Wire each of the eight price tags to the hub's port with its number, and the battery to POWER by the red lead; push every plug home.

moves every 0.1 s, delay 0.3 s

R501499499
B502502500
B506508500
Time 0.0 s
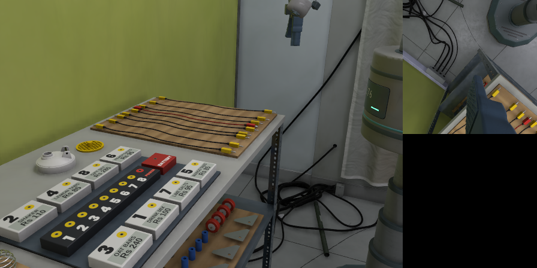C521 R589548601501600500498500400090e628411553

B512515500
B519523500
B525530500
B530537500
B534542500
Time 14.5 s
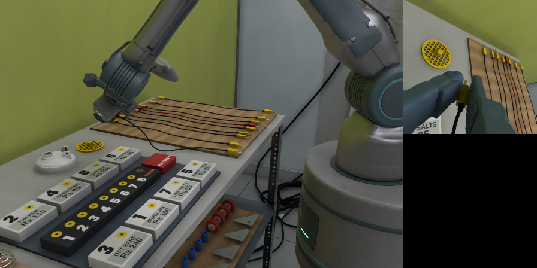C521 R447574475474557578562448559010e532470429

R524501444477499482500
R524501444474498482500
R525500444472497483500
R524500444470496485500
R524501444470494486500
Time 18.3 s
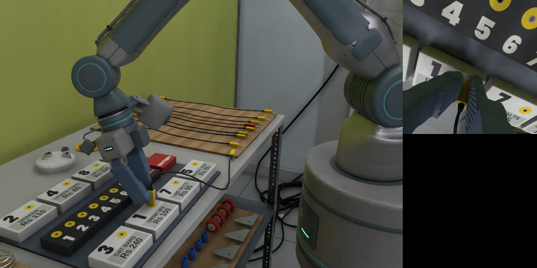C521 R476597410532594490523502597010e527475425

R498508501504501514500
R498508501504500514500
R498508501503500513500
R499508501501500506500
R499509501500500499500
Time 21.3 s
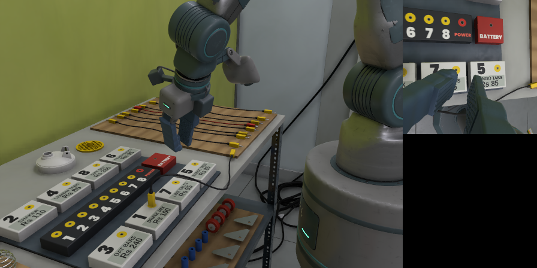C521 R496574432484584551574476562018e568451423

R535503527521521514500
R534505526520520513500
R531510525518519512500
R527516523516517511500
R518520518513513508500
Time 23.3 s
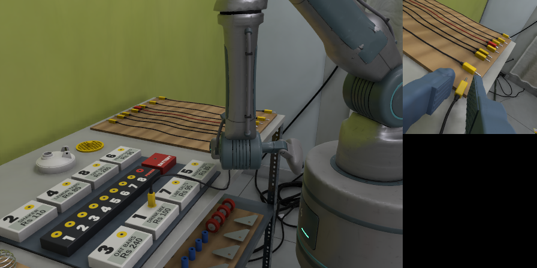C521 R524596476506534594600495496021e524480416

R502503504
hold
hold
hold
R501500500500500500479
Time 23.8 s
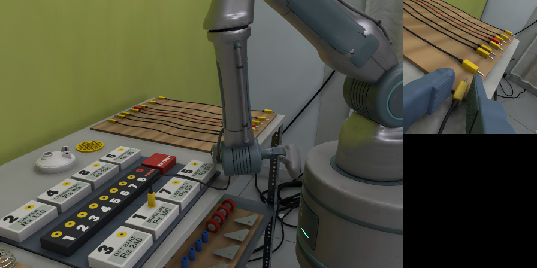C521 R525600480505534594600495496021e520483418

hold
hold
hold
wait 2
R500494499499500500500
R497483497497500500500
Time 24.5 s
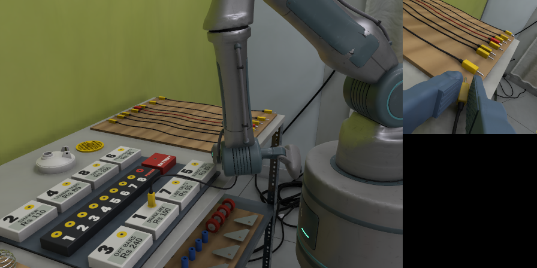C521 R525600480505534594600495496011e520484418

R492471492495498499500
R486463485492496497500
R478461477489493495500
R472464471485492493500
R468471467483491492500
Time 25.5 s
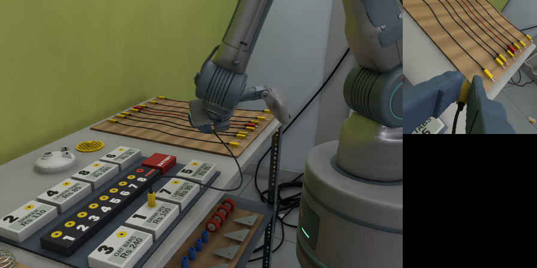C521 R506576460499564577597481518010e557455424

R461500458480490491500
R461500457480489491500
R462500457480489491500
R462500457480490491500
R462500458480490491500
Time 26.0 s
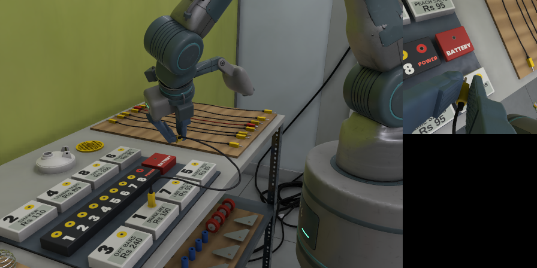C521 R485575437500587549587476543010e553457423

R463500458480490491500
R464500458479490491500
R464500457479490491500
R463501457480491491500
R463503458481491491500
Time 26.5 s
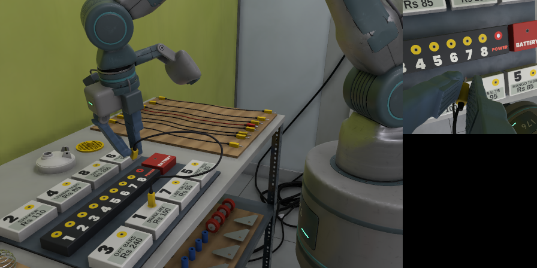C521 R462574412511599513571483569010e537467421

R466510461483492493500
R469520465486494494500
R478528473491496495500
R489533486495498497500
R497526496497500499500
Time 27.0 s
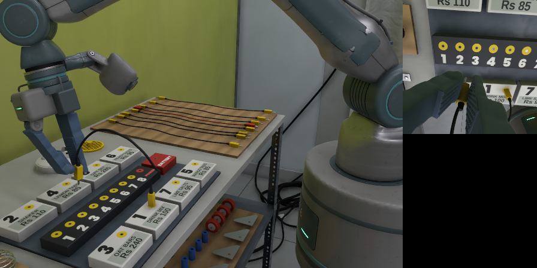C521 R444576392524596487558497582010e516489418

R501513501
hold
hold
hold
hold
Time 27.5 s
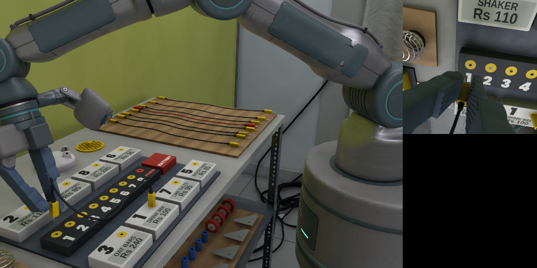C521 R439588386528594480555501583010e510498417

hold
R502499502
hold
hold
hold
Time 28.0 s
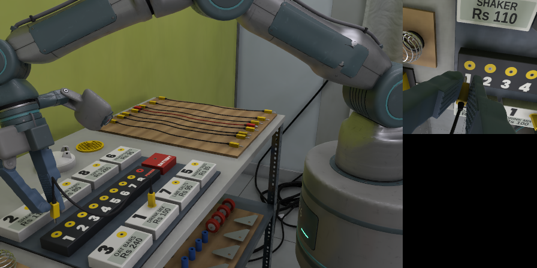C521 R439588386528594480555501583010e510498417

R500508502498500496500
R499516503496500493500
R498517503496500494500
R500510501
R502506501
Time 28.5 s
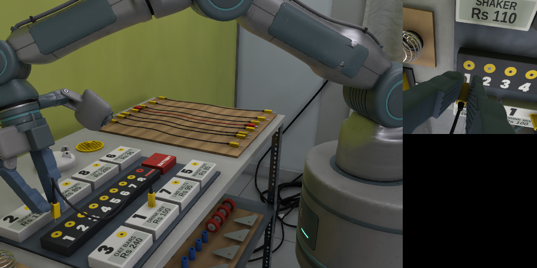C521 R439590387532593479555500583010e507504417

R502505501
R502506501
hold
hold
hold
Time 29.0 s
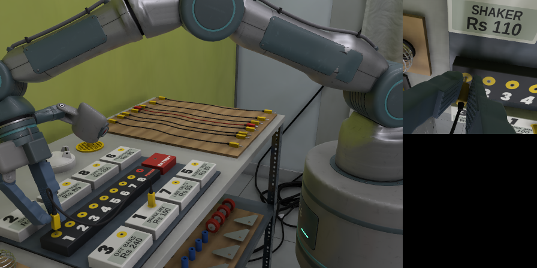C521 R438595387535591476556501583010e505507418

hold
hold
R502503501
R502506501
R502507501501500501500
R502508501503500503500
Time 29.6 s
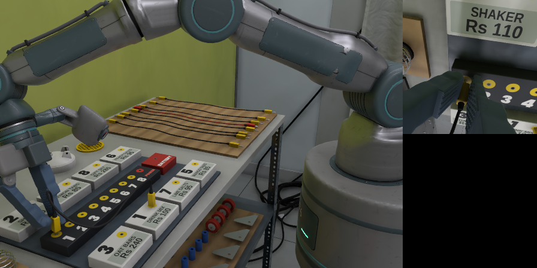C521 R438596387535591476556500583010e505507418

R502509501506500507500
R501509502508500511500
R500509502509500513500
R500510502510500512500
R500510502510500512500
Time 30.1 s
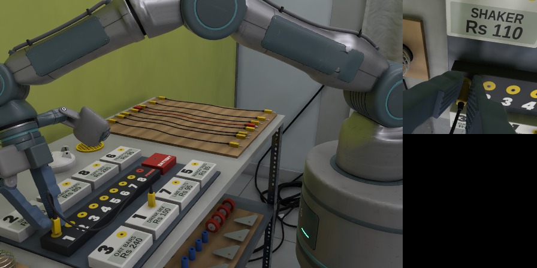C521 R438597387529594480556501583010e508502416

R500510502509499512500
R500509502504499506500
R501509502500500499500
hold
hold
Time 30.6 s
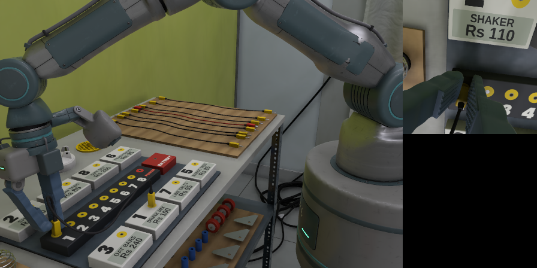C521 R437597388508599494555501583010e514493413

R502509501
R502509501501500500500
hold
hold
R502504501500500500500
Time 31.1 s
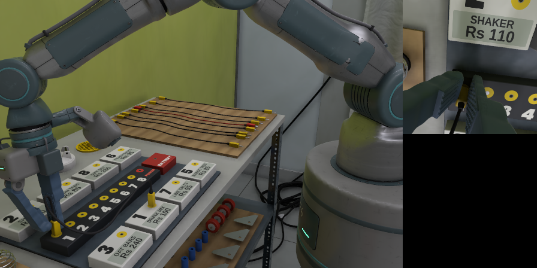C521 R437597388511599492555501583010e513494413

R501500501500500500510
R501499501500500500507
hold
hold
R501496501500500501500
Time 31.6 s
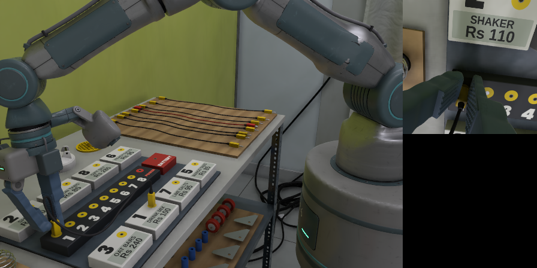C521 R437597388512599492555500583010e513494413

R499487502500500502500
R496475504499501504500
R494462506498501506500
R493453506498501507500
R493447506498501508500
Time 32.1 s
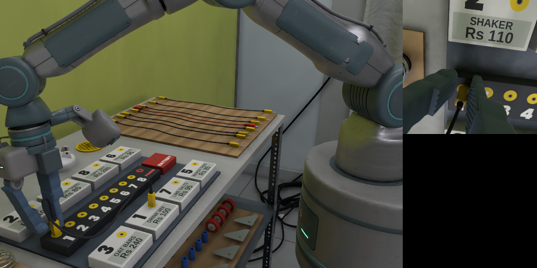C521 R436595388510599492555501583018e515491414

R494446506498502508500
R498449510499504506500
R503456515499507503500
R512467523500512499500
R520477532501517495500
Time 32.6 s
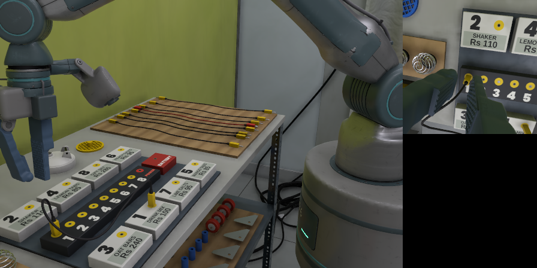C521 R432569391496599488557512581018e525478419

R525487537502521492500
R528495538503524490500
R529501538504525488500
R530503538504525487500
R529506538505525486500
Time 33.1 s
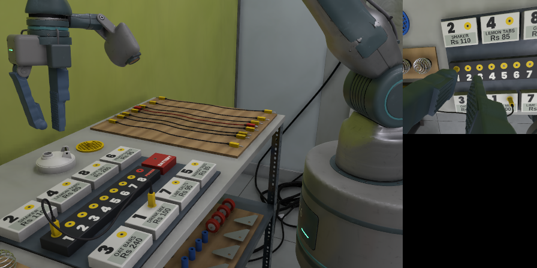C521 R441556406500600491579506561018e533469426

R529507538506525486500
R529509538507525486500
R530509537507525486500
R530509536508526486500
R529509537508526486500
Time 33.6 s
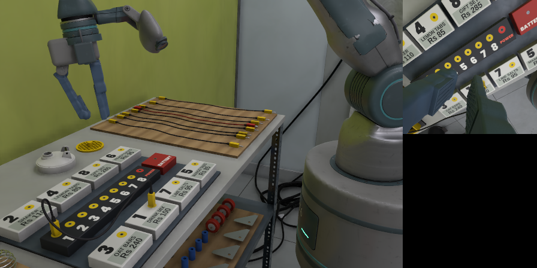C521 R456559426520598495597481518018e534468433

R529509537509525486500
R529509536509525486500
R529508535510525485500
R529508535510525485500
R529508535511525485500
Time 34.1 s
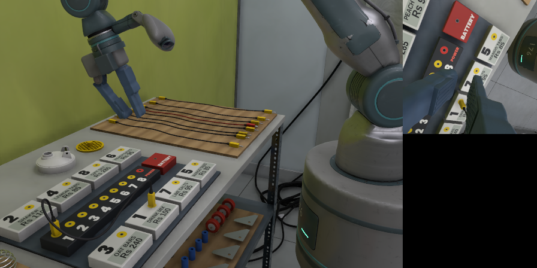C521 R471565445542591494585459468018e532470442

R529508535511524484500
R528508535511524484500
R528508535512524484500
R528507535512523483500
R528507534512522483500
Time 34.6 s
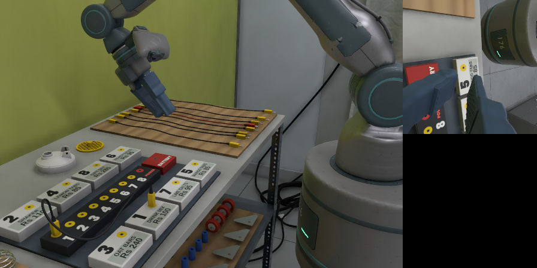C521 R487569464561578486547450427017e528476453

R528508534513522483500
R529508533513522482500
R528509533512521482500
R527511532511520482500
R527515529510518482500
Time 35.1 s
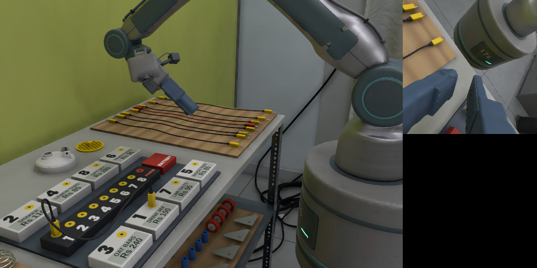C521 R501574483574561472496463407018e525484469

R525520523508515482500
R520524512505509484500
R514524502502504487500
R507515497501501493500
hold
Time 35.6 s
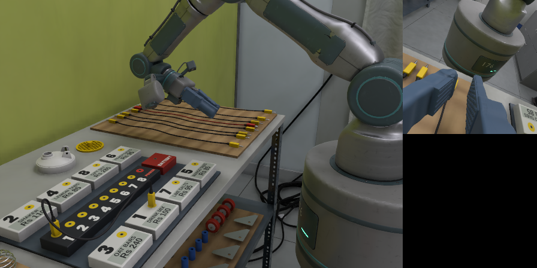C521 R515583498579541455456488411018e523499485

R501499499500500500500
hold
hold
hold
hold
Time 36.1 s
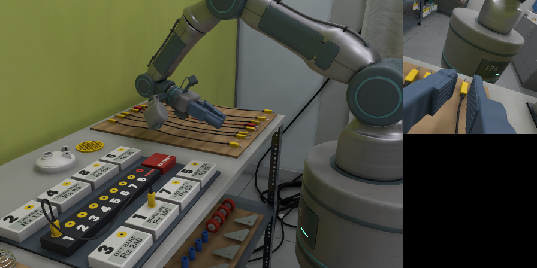C521 R517588498582534453453493412018e522503487

R501498498
R501498497
R501498497
hold
hold
R508506493
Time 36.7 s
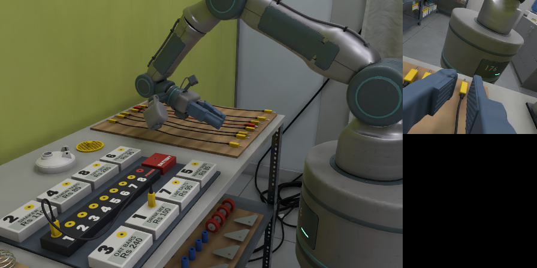C521 R517588498582534453453493412018e522503487

R515514487501499500500
R518518485
R516517487
R513515490
R511512492
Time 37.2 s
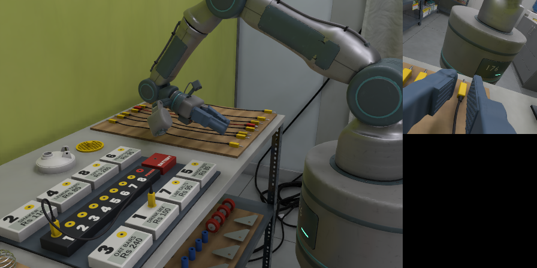C521 R522593494582534454454494412018e521502486

R508508493
R506505495
R503503497
hold
hold
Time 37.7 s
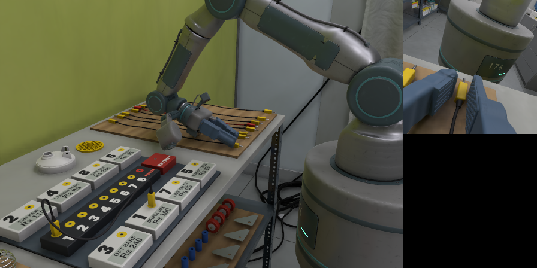C521 R526600490582534454454493412018e521503486

R502500499500500501491
R502500499500500501491
R501500499500500501492
R501500499500500500494
R501500499500500500494
R501500499500500500494
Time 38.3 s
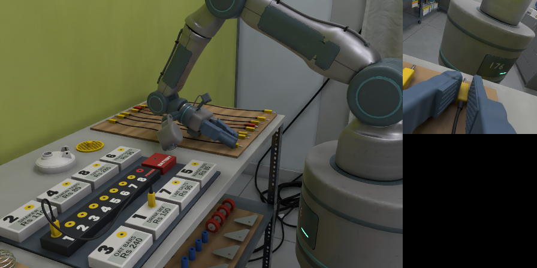C521 R527600490582535455454494412011e521503486

hold
hold
R501494498
R501482497501500502500
R500467496502500504500
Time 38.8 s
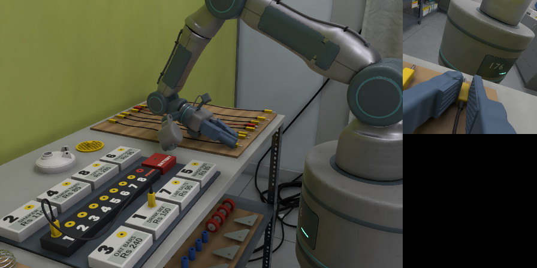C521 R527600490582534455454493412011e521503486

R500456495503499508500
R500449494505499511500
R500446495506499514500
R499446495507498517500
R499447496507498518500
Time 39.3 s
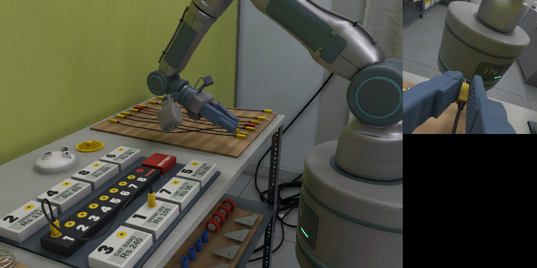C521 R526583488578546457456493411011e530485479

R497447494508498519500
R494448491508498519500
R485457483508498519500
R473473474507499519500
R462491467507499519500
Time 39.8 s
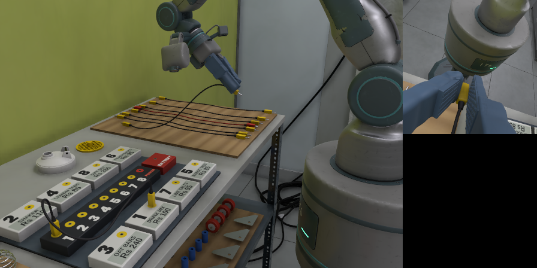C521 R525555485559575469462492408010e555459461

R458506465507498519500
R458515465508498520500
R459519465508499520500
R459519465507499521500
R458518466507498521500
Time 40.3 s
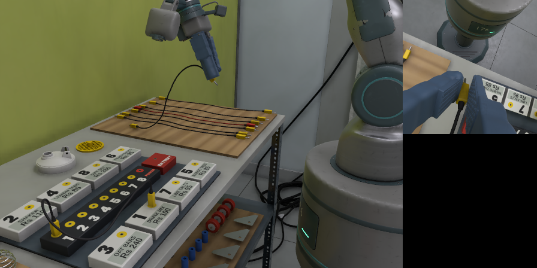C521 R506552469530594483468493405010e566452447

R458518466508498521500
R458519466508499521500
R458520465507499520500
R459521466507498519500
R462525469506498517500
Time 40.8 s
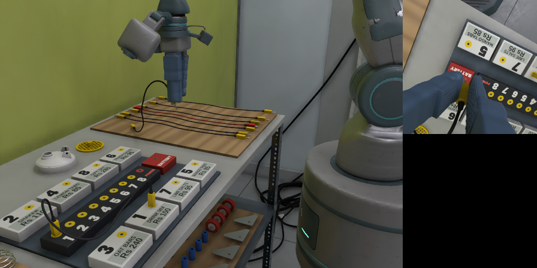C521 R483562452495600498473497404010e568451439

R467531472504498514500
R476534479503499510500
R488535489502499506500
R496526496
R500513500500500501500
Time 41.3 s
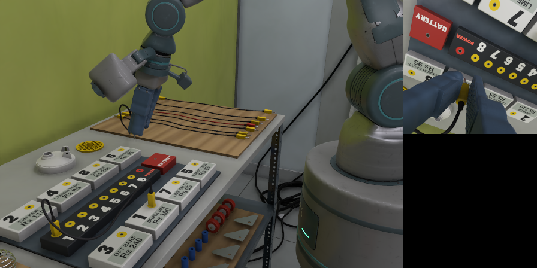C521 R464576436469595508476500403010e557454433

hold
hold
hold
hold
hold
